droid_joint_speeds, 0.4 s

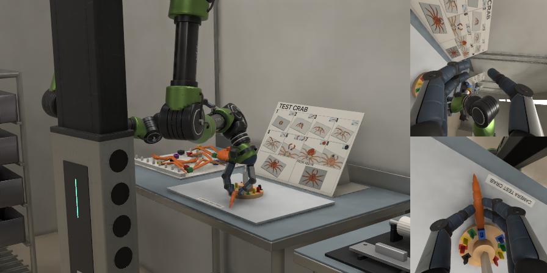R joints -23 -20 109 -35 -101 -100, 275 -194 930, -29 -2 -96, -39 92 10, 9, tips 0 -13 144, 12 12 146, -12 13 146. L joints -9 -28 103 141 -62 42, 406 19 1127, 67 -74 -12, 4 -13 99, 32, tips 0 25 146, 12 -24 146, -12 -24 146. Torso joints 816. Base. Camera -1042 -1391 1436, 69 70 -18, 71 -71 -2

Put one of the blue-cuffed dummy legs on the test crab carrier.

[0.00, 0.00, 0.00, 0.00, 0.00, 0.00, 0.89, 0.000, -0.066, 0.029, 0.000, 0.066, 0.031, 0.000, 0.066, 0.030, 0.00, 0.00, 0.00, 0.00, 0.00, 0.00, 0.75, 0.000, 0.000, 0.000, 0.000, 0.000, 0.000, 0.000, 0.000, 0.000, 0.000, 0.000, 0.000, 0.000]
